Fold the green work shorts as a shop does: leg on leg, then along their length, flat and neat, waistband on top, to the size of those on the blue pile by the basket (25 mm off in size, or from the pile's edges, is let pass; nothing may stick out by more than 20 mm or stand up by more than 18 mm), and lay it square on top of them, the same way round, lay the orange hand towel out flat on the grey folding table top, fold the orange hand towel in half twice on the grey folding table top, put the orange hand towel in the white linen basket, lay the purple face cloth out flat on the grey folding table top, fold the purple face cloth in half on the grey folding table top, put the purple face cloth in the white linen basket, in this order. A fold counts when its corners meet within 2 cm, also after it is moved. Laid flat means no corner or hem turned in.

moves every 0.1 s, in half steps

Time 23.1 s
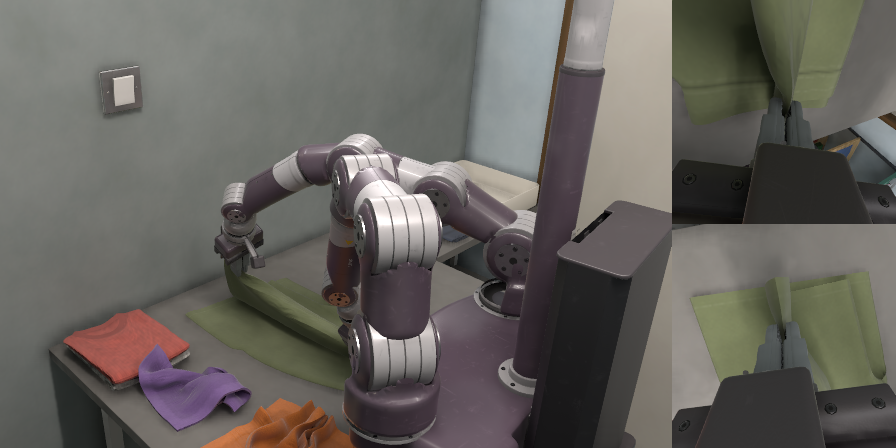C526 R453699597492589545575475561006e515615546 L532714536541586529567450555007e516602487

R482548484505498497500 L495518496509502487500
R483548486504498498500 L495518496510500488500
R485548487504500498500 L495520496509500489500
R485550487504500498500 L497520495509500489500
R488548490504500498500 L498518496509500489500
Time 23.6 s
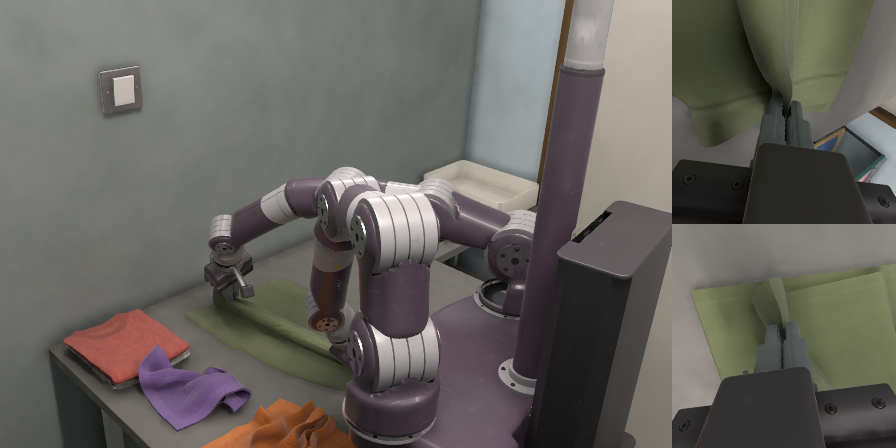C526 R448713593494587549574471561006e510631544 L531720535551578536561438549007e511611486

R491542492504500498500 L498514499509500489500
R494532495504498498500 L498512499507500492500
R495524496 L500510497504500495500e489514509
Le492506509
hold
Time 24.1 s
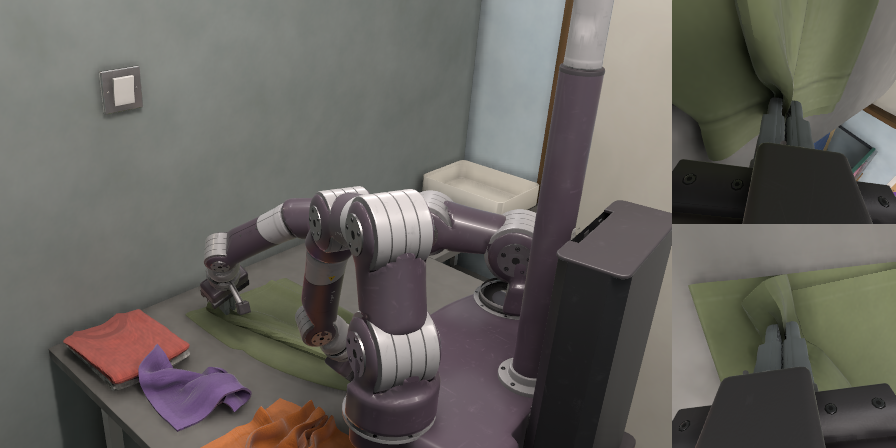C526 R446720592495586550573469561006e508641543 L530722535555574539558433547006e508615487

R503500500
hold
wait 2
R503496500 L503498500
R506490502 L504496501
R512482508 L507492504
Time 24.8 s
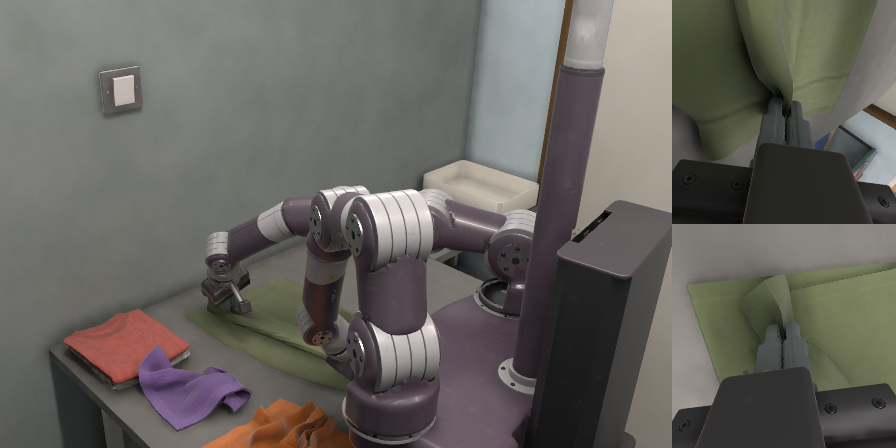C526 R447719593495586550573469561006e508639543 L530722535554574539558433547007e508615487

R519470514499502502500 L510486506
R527462518 L513482509
R533456523497500500500 L516478509501502498500
R534452524497500500500 L518476510
R534450524497502500500 L518476513
